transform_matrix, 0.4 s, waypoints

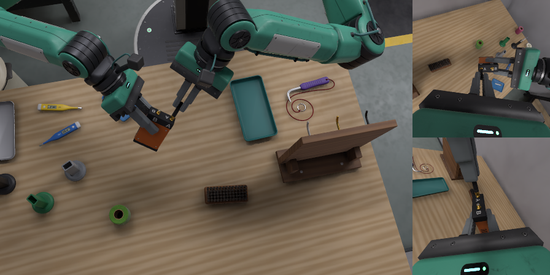R 596 -203 259, 58 56 -59, 80 -27 53, 25. L 577 -138 320, 37 -48 -80, -63 -76 16, 7. Camera 863 -166 1128, -25 8 -97, 14 99 5
right matrix: -0.134 0.803 0.581 0.596 0.784 -0.273 0.558 -0.203 0.607 0.530 -0.593 0.259; gripper: 0.025
left matrix: 0.684 -0.630 0.368 0.577 -0.442 -0.759 -0.479 -0.138 0.581 0.164 -0.797 0.320; gripper: 0.007

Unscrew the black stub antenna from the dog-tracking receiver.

right matrix: -0.133 0.802 0.582 0.596 0.786 -0.272 0.555 -0.203 0.604 0.531 -0.595 0.258; gripper: 0.000
left matrix: 0.911 0.194 0.364 0.577 0.362 -0.799 -0.480 -0.138 0.198 0.569 -0.798 0.321; gripper: 0.000
